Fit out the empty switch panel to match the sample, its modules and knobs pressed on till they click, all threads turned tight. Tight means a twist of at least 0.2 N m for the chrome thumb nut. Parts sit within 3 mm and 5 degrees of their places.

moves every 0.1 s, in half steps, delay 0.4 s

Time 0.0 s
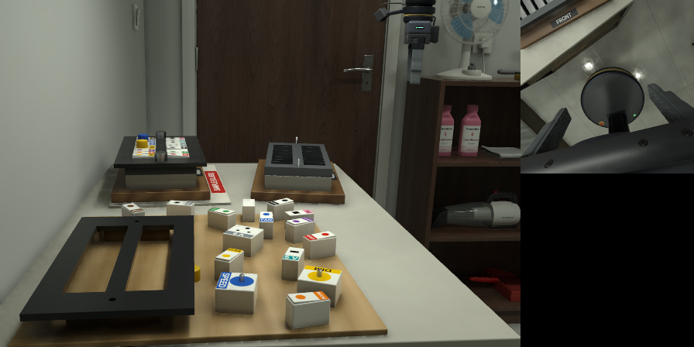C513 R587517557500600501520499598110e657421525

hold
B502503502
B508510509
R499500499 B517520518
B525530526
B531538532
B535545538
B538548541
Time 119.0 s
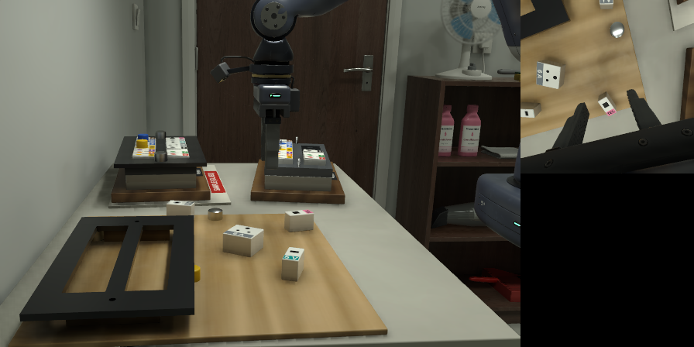C513 R503547464500600500497500600056e573438467

R488542467500520500500
R497534491499506501500
hold
hold
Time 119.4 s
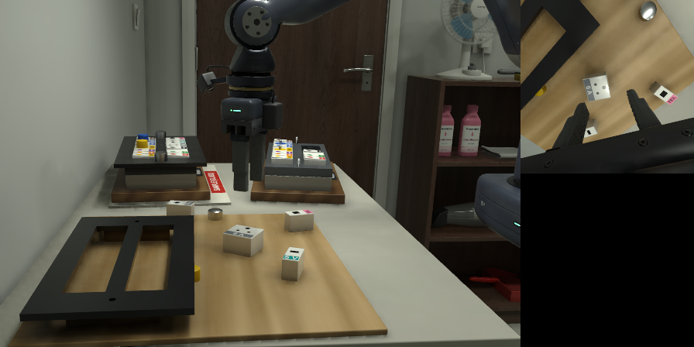C513 R495551442500600501538499593056e566445456

R501498501
hold
hold
hold
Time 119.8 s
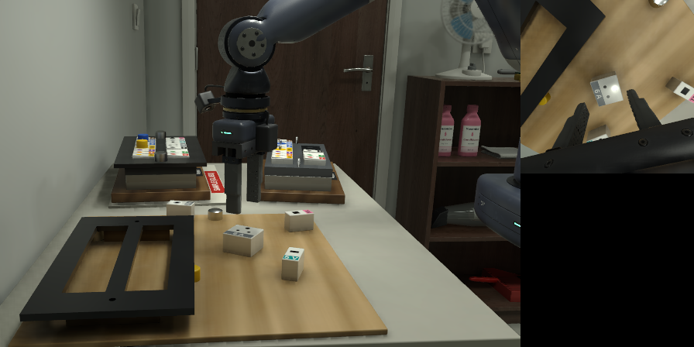C513 R494557439500600500542500591056e563449454

R501498504
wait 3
R501512501
R503528500
R503540500
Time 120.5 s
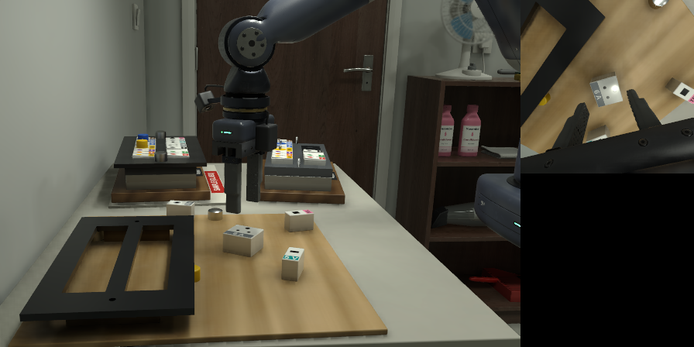C513 R494557440500600500542500591056e563449454

R501542501500502500500
R501536501
R501526501
R501512501
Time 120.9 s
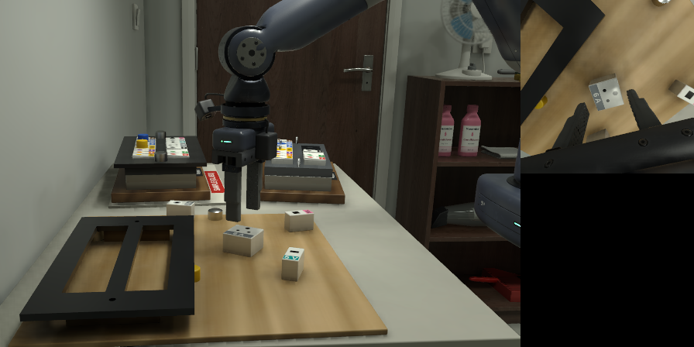C513 R494561440500600500542500591056e561451453

hold
hold
R503498500500500500478
hold
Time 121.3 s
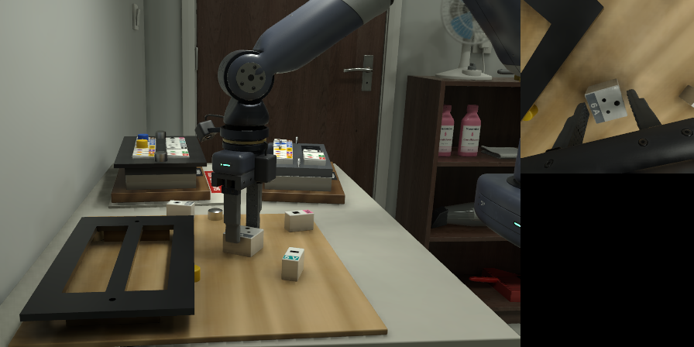C513 R494569440500600500543500590056e558455453

hold
hold
R501494501
R501472501
R501446501
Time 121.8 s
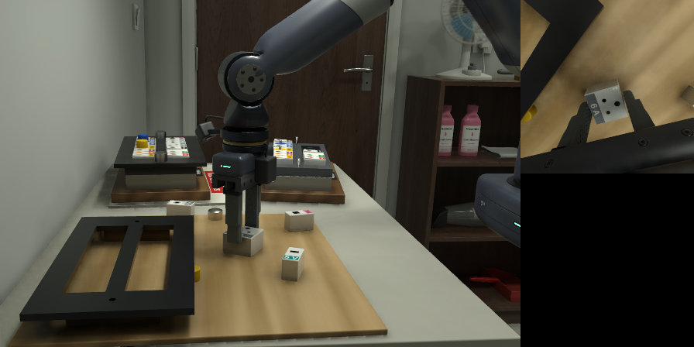C513 R494569440500600500543500590045e558455453

R503414506500498500500
R505394514500494500500
R515398541500480500500
R526418570500464500500
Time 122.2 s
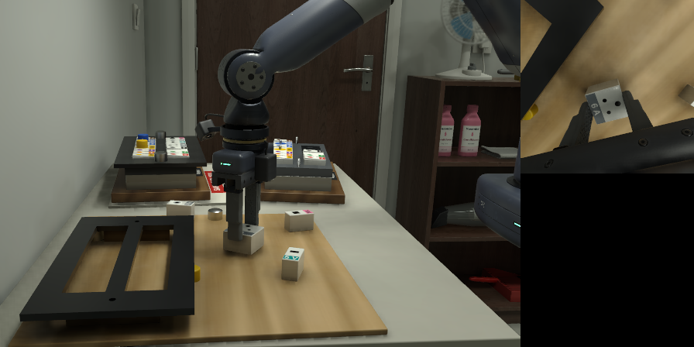C513 R494567440500600500543500590044e559454453

R534452598499452499500
R538482611499446499500
R540496615500442500500
R541500616501440501500
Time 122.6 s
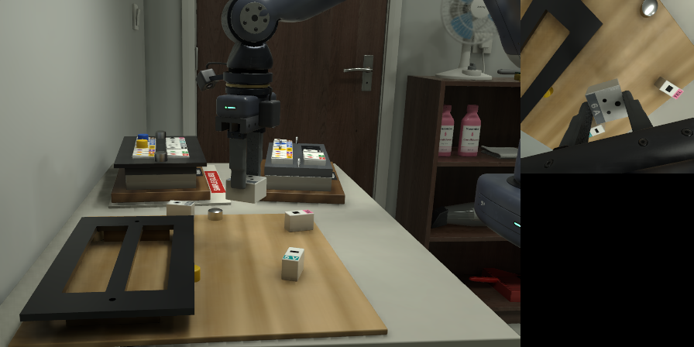C513 R496547443500600500537500593044e568444456

R541502616501442501500
R541502616500442500500
R541502616501440499500
R540500618503440500500
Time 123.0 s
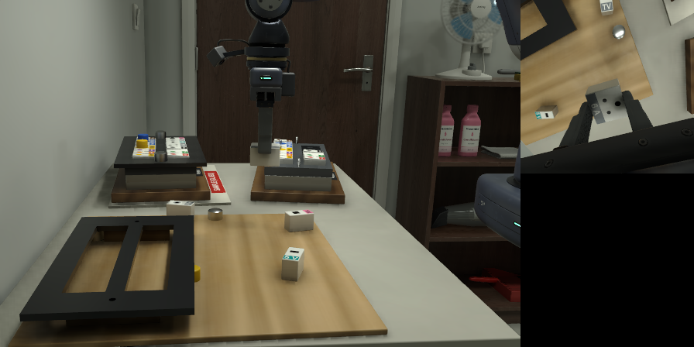C513 R503540466500600499498501600044e576437467

R538500614501442501500
R540502615500442500500
R540502615500440500500
R540502615501440501500
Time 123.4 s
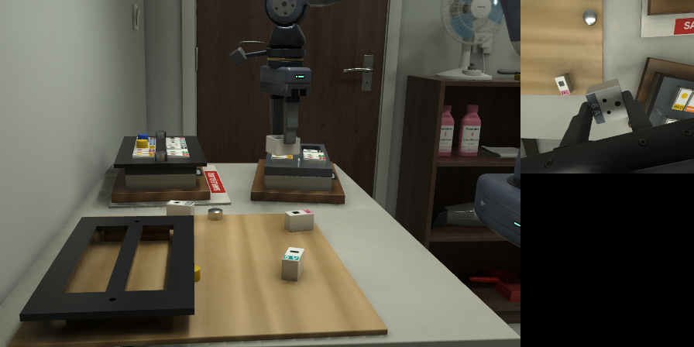C513 R511541489500600499460501592044e580434478

R540500615501440501500
R538500616503440500500
R537506612503444500500
R534516598501450501500
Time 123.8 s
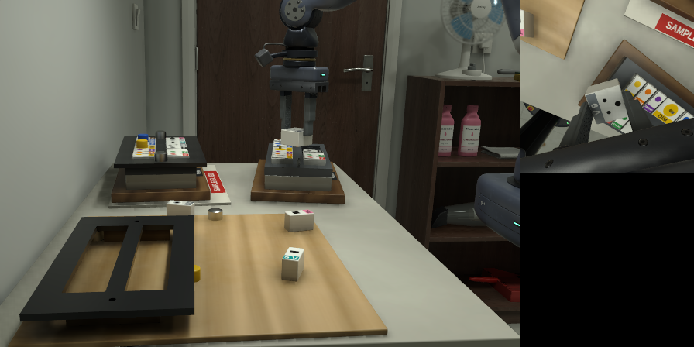C513 R519541514500600499425501566044e584434489

R525528565500466500500
R510536530501484499500
R501526507503494500500
hold
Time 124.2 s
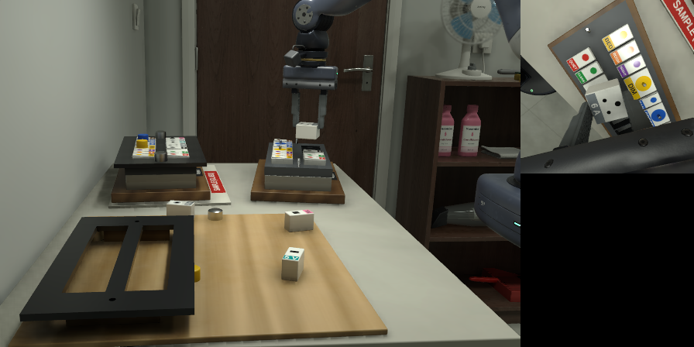C513 R527542540500600500404500527044e585437500

hold
hold
R501500499
hold
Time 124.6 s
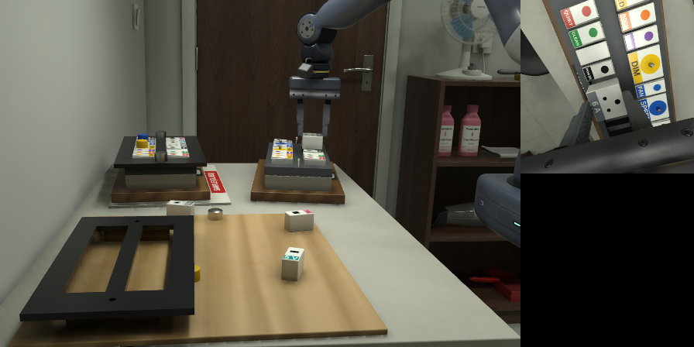C513 R531549552500600500400500506044e584441506

R501500499
R500500497
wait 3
R503506497
R503512494
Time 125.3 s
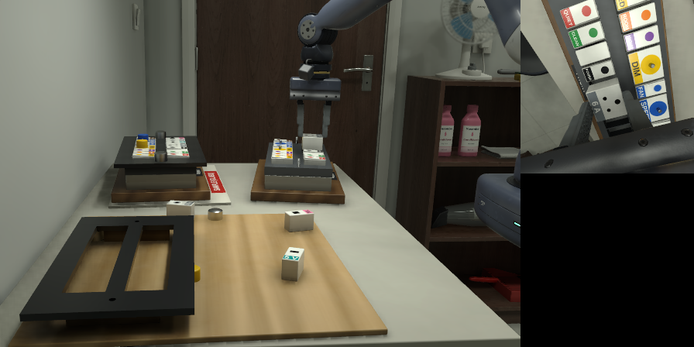C513 R531549552500600500400500506044e584441506

R503518494
R501520499
R500524500
R501528499
R501532499
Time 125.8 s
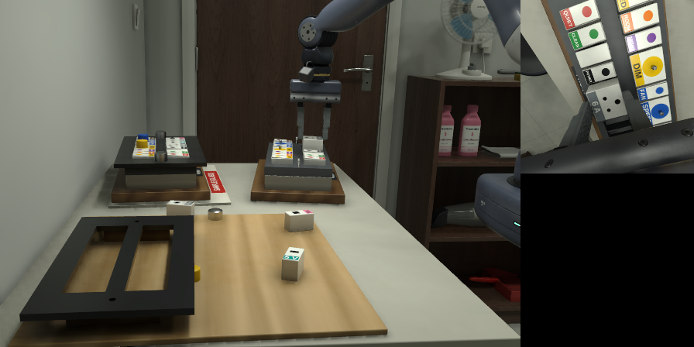C513 R532550551500600500400500506044e583441506

R501536499
R501542499
R500540497
hold
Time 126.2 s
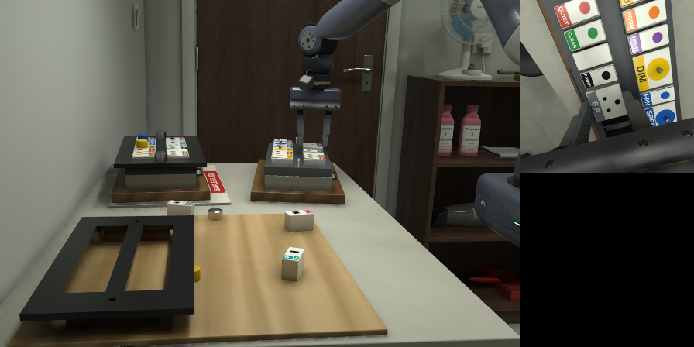C513 R532555551500600501400500506044e582443507

R500532497
R500516497
R500500497
R500496497
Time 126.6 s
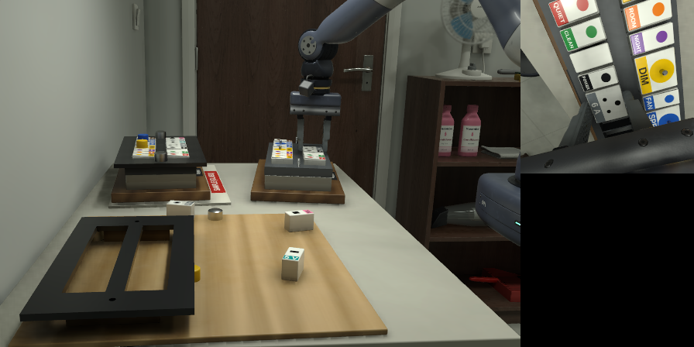C513 R532557551499600501400499506044e581444508

hold
R500494497
hold
R500496497497500500512
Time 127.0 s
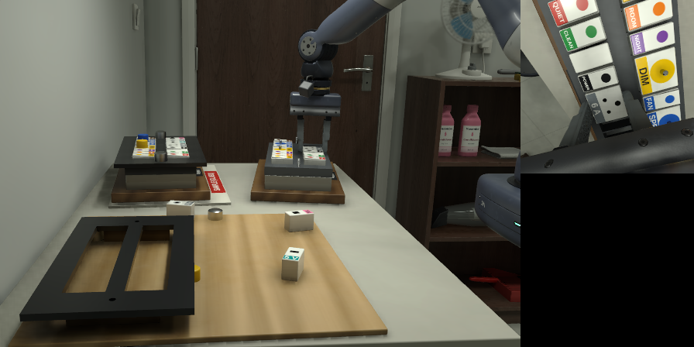C513 R532557551499600501400499506044e581444508

hold
hold
hold
R503494500
R501472499
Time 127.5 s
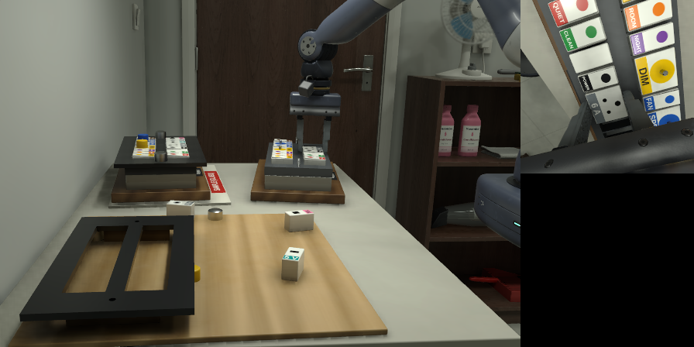C513 R532557551499600501400499506050e581444508

R502448490500504500500
R495440458500516500500
R488446419500530500500
R484470392500540500500
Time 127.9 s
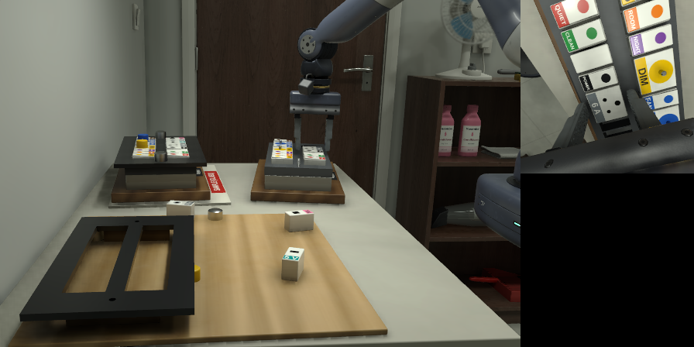C513 R532556551500600500400500506056e581443508

R483492380499546499500
R483502374499548499500
R482504375500548500500
R482506375500548500500
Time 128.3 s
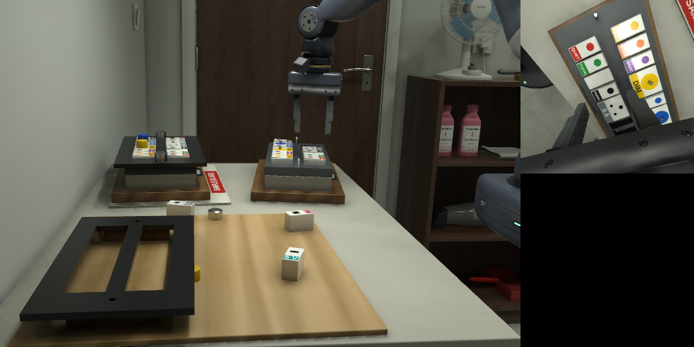C513 R530544539499600500402499522056e586437500

R482504375499550499500
R482504375497550500500
R482504375499548501500
R482504375499548501500
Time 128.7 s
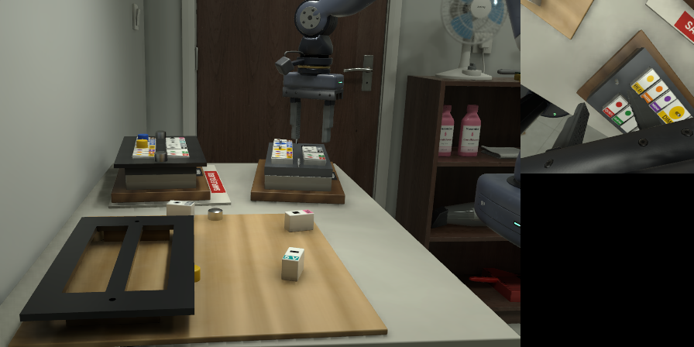C513 R526545515500600501414499551056e586432487

R482504375499550499500
R480504377499550499500
R482504375499548501500
R482504375499548501500
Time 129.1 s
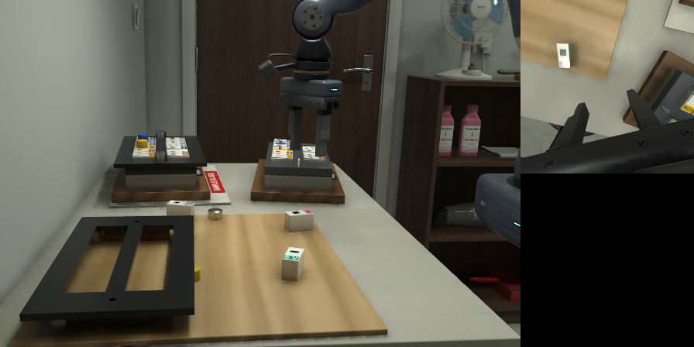C513 R522546488500600501438499578056e585431476

R480504377497548500500
R479504378497548500500
R480506377500550500500
R483516382500548500500
